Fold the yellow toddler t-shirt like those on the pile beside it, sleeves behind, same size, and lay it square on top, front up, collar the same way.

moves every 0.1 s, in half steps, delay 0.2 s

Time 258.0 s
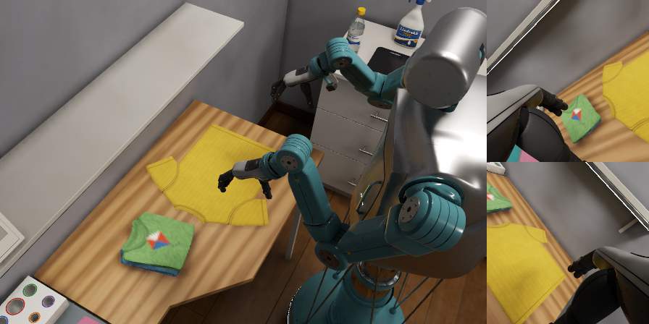C550 R551751519500600500403500525096t515488623i521606624m504606625e626750532 L514748429500600500597500475096t515512623i521394624m504394625e571756394

hold
B503498494
B510493480
B518486462
B525481448
B528478442
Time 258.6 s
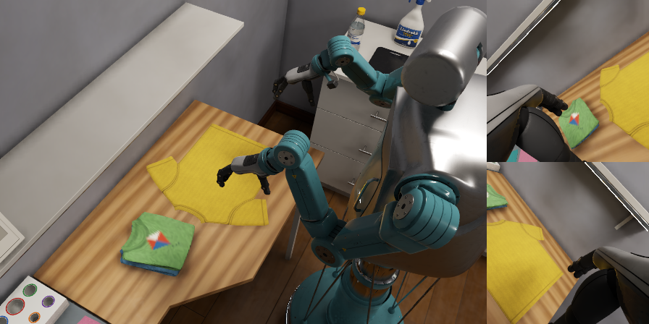C550 R553751523500600500404500529096t515488623i521606624m504606625e627750533 L513748436500600500596500471096t515512623i521394624m504394625e569756397

B527479444
B522483454
B515489469
hold
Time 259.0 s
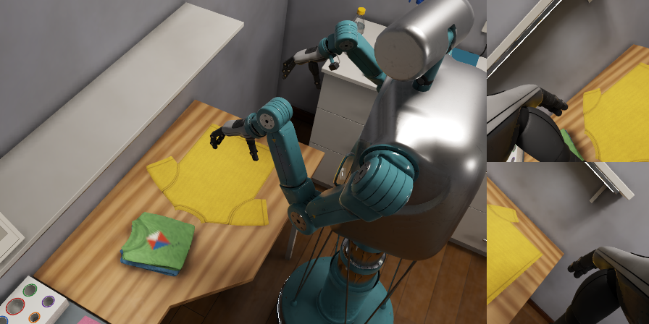C550 R561751547500600500410500545096t515488623i521606624m504606625e636750543 L507748468500600500589500455096t515512623i521394624m504394625e556756418

hold
hold
hold
hold
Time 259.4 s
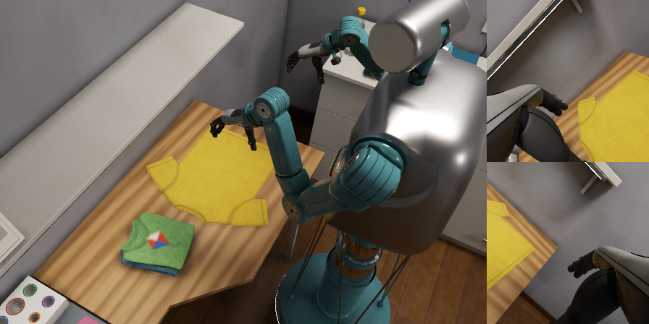C550 R564751551500600500412500548096t515488623i521606624m504606625e640750546 L507748474500600500588500452096t515512623i521394624m504394625e553756426

hold
hold
hold
hold
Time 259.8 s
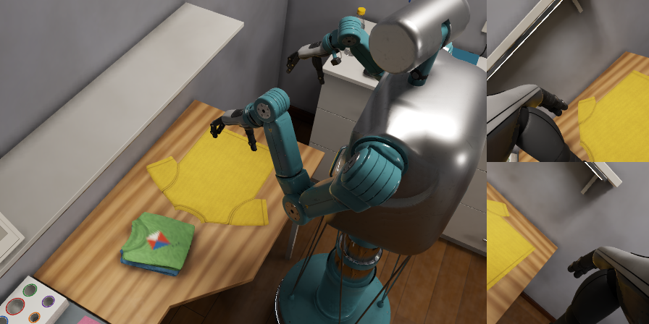C550 R564751551500600500412500548096t515488623i521606624m504606625e640750546 L507748474500600500588500452096t515512623i521394624m504394625e553756426

R500502500 L500502500
R500510500e502506504 L500510500e488510492
R500524500e504518508 L500524500e488524494
R498540500e504532510 L498540500e498540502
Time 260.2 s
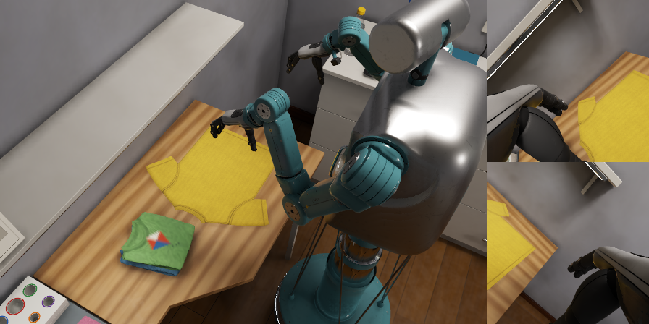C550 R564751551500600500412500548096t515488623i521606624m504606625e640750546 L507748474500600500588500452096t515512623i521394624m504394625e553756426

R498550502e508538508 L498552502e510548508
R500556500e512540506 L498562502500500498500e512552504
R500550500e508536510 L498558502498500498500e504548502
R498548502500500498500e506534514 L498556500498500498500e500546502
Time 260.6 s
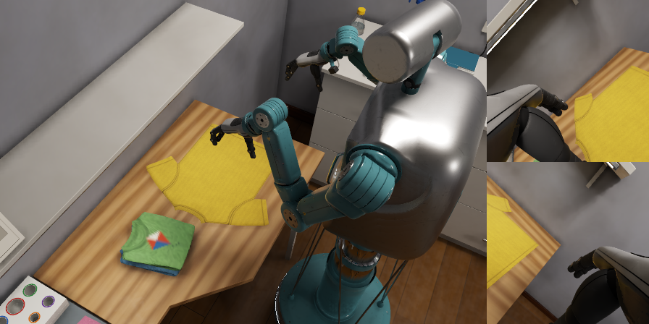C550 R564761551500600500412500548096t515488623i521606624m504606625e641756547 L506757474500600500588500452096t515512623i521394624m504394625e553763425

R498546502498500498500e500534512 L496552502498500496500e498546502
R498550502498500498500e498540508 L496552502e496544502
R496552502498500496500e496544504 L496552502498500498500e496546502
R496554502498500496500e496544502 L496556502498500496500e498546500
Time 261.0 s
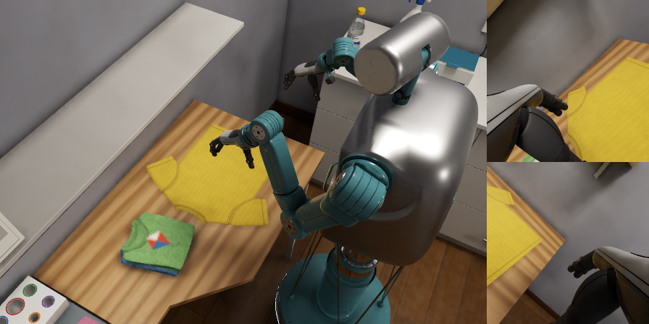C550 R563771552501600499412501548096t515488623i521606624m504606625e643764550 L506769474503600499588497452096t515512623i521394624m504394625e553773425

R496546502e494542504 L496550502e496544504
R498532500498500498500e490536508 L498532500e490538510
Re490520508 L500512500
hold
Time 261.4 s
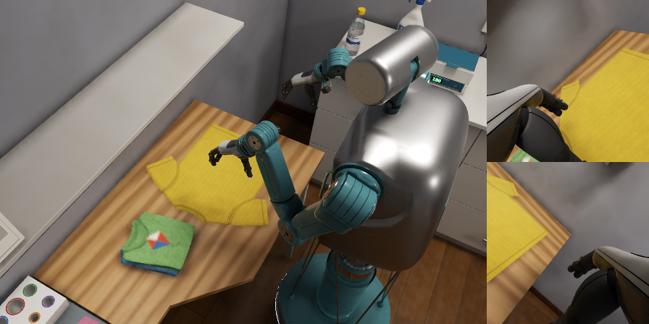C550 R563781552503600498412504548096t515488623i521606624m504606625e642773550 L505780474505600498588494452096t515512623i521394624m504394625e552783426

hold
R502502500
hold
Rt500501500i500499500m500499500 Lt500499500i500501500m500501500
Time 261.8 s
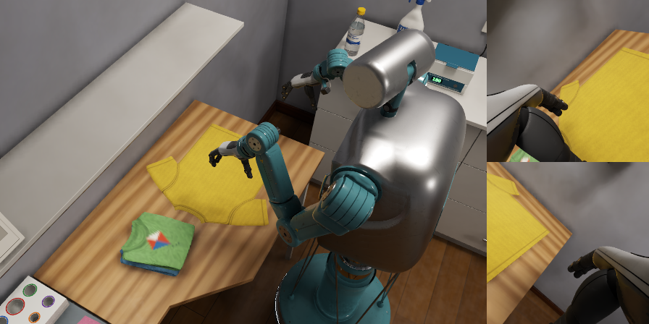C550 R563782552504600498412504548096t515488623i521606624m504606625e640775551 L505780474505600498588495452096t515512623i521394624m504394625e552786427

R498504496t500506501i500494501m500493500 L504504498t500494501i500506501m500507500
R494510492t500511501i500489501m500488500 L508510494t500489501i500511501m500512500e500506482
R490516488t500515501i500486501m500488500 L510516490t500485501i500514501m500512500e498510472
R488518486502500502500t500513500i500488500m500488500 L512520488t500487500i500512500m500512500e502512468
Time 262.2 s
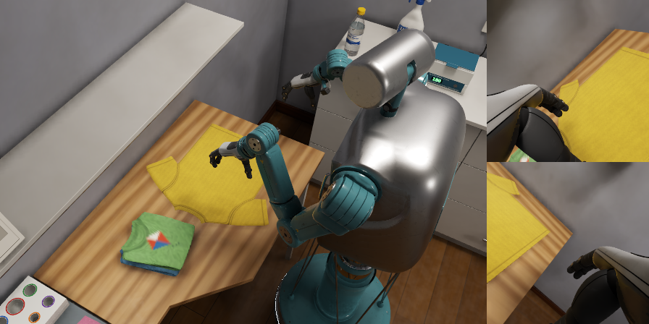C550 R563783551504600498412504548094t515492624i521601625m504602625e641775551 L506781474505600498588495452094t515508624i521399625m504398625e552786426

R488520484t500512500i500489500m500488500 L514522490t500488500i500511500m500512500e502512464
R488522482t500513500i500489500m500488500 L516522488t500487500i500511500m500512500e496510458
R486524480t500513500i500489500m500488500 L518524486500500502500t500487500i500511500m500512500e504512458
R484526480t500511500i500488500m500488500 L518526486t500489500i500512500m500512500e516512464
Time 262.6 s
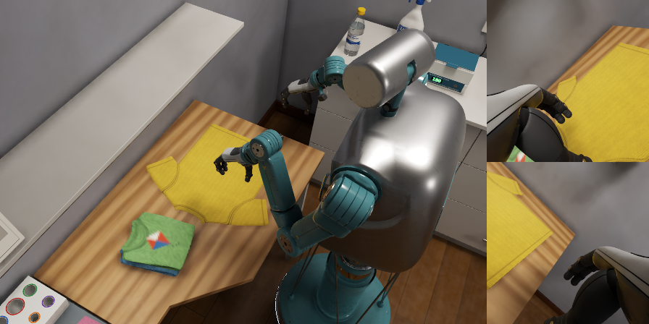C550 R560787548503600498412503548061t515509624i521585626m504585625e640777549 L508785472505600498588495452061t515491624i521415626m504415625e552788420

R484526478t500500499i500498500m500499500 L520528486t500500499i500502500m500501500
R484526478t501510498i500492498m500496499 L520528484t500490498i500508498m500504499
R484528478502500502500t500501500i500497500m500496500 L520530484502500500500t500499500i500503500m500504500
R484528478t500502501 L520528484502500502500t500498501
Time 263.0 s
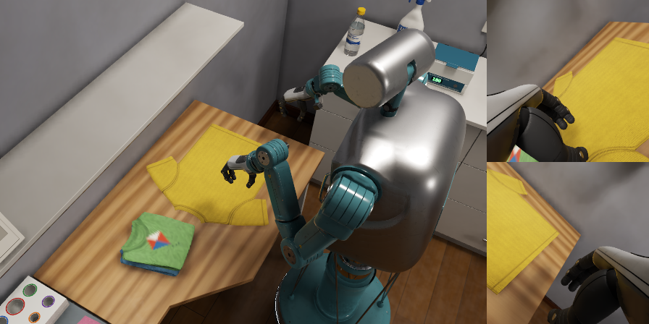C550 R557792544503600498412503548041t515519624i521574626m504576625e639779546 L512791469504600498588496452041t515481624i521426626m504424625e554790412

R484528476t500506499i500496499m500498499 L520530484t500494499i500504499m500502499
R482530476t500499500i500501500m500499500 L520530482t500501500i500499500m500501500e518506456
R482530476500500502500t500499500i500501500 L522530482t500501500i500499500e504502448
R482528476 L522530484500500502500m500500501e496500442
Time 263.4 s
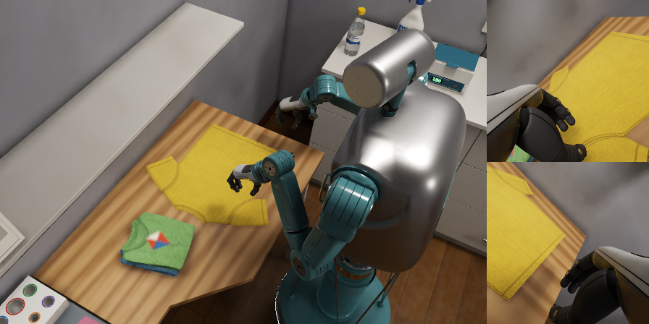C550 R553798539502600499412502548029t516525624i521568625m504571625e637782542 L517797466503600498588497452029t515475624i521432625m504429625e561792404

R484528476 L522530484e502498448
R484528478 L520530484
R484528478 L518528484502500500500
R484526478502498502500 L518528484
